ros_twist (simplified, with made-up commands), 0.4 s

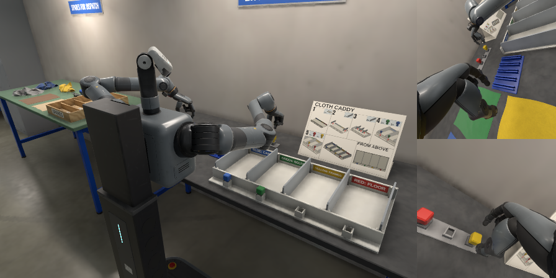R 780 -148 110, -1 0 -100, 98 -19 0, 29, tips 17 15 124, 26 77 125, 6 44 75, -13 40 67. L 481 240 203, 1 0 -100, -71 71 0, 31, tips 17 -14 123, 26 -79 125, 6 -44 75, -13 -40 67. Base. Camera -557 -752 728, 70 57 -43, 61 -79 -4

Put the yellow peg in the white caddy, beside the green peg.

right_twist: {linear: {x: 0.013, y: 0.003, z: -0.061}, angular: {x: 0.00, y: 0.00, z: 0.00}}
right_gripper: {position: 0.029}
right_thumb: {thumb_x: 0.000, thumb_y: 0.000, thumb_z: 0.000}
right_index: {index_x: 0.000, index_y: 0.000, index_z: 0.000}
right_middle: {middle_x: 0.000, middle_y: 0.000, middle_z: 0.000}
right_ring: {ring_x: 0.000, ring_y: 0.000, ring_z: 0.000}
left_twist: {linear: {x: 0.000, y: 0.000, z: 0.000}, angular: {x: 0.00, y: 0.00, z: 0.00}}
left_gripper: {position: 0.031}
left_thumb: {thumb_x: 0.000, thumb_y: 0.000, thumb_z: 0.000}
left_index: {index_x: 0.000, index_y: 0.000, index_z: 0.000}
left_middle: {middle_x: 0.000, middle_y: 0.000, middle_z: 0.000}
left_ring: {ring_x: 0.000, ring_y: 0.000, ring_z: 0.000}
cmd_vel: {linear: {x: 0.000, y: 0.000}, angular: {z: 0.000}}
